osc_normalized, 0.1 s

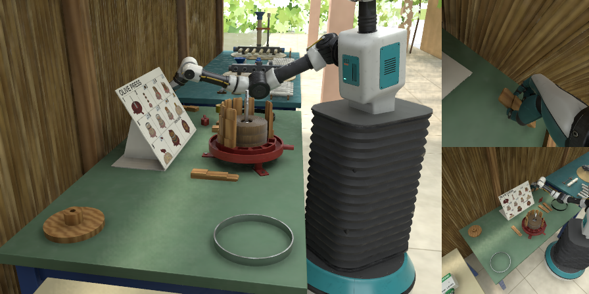R 627 -581 48, 0 0 -100, 82 -57 0, 17, tips 15 25 124, 15 70 125, 7 44 67, -10 41 60, -21 40 54. Base. Camera 1198 1139 560, -41 -84 -36, -90 44 0

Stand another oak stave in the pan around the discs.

[-0.044, 0.033, 0.076, 0.000, 0.000, 0.000, 0.95, 0.000, 0.000, 0.000, 0.000, 0.000, 0.000, 0.000, 0.000, 0.000, 0.000, 0.000, 0.000, 0.000, 0.000, 0.000, 0.000, 0.000, 0.000]
